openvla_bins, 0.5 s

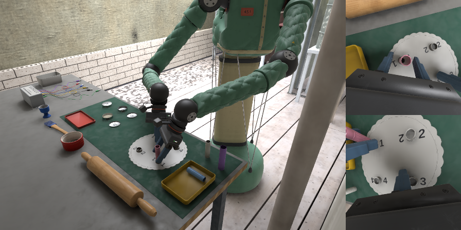R -66 108 995, -3 100 1, -82 -3 57, 0. L -59 154 870, -51 81 29, -26 -46 85, 53. Camera 595, -2 -87 -49

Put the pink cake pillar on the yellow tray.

128 128 128 128 128 128 0 125 134 130 128 128 128 123
